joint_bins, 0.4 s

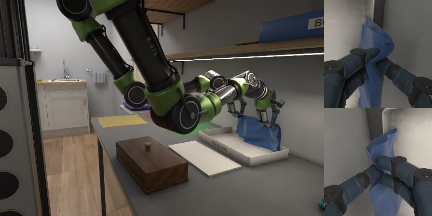R joints -15 25 81 -25 -43 -154, 764 -95 927, 46 -3 -89, -89 5 -46, 0, tips 0 -4 145, 12 6 147, -12 7 145. L joints -14 27 79 -16 -39 -163, 774 79 927, 46 -2 -89, 89 -5 46, 0, tips 0 5 146, 12 -5 147, -12 -6 147. Torso joints 617. Base. Camera 21 -610 1147, 43 88 -20, 90 -43 1

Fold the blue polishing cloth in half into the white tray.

126 117 133 123 131 135 0 128 128 128 128 128 128 128 128 128 127 118 133 127 131 130 0 128 128 128 128 128 128 128 128 128 128 128 128 128
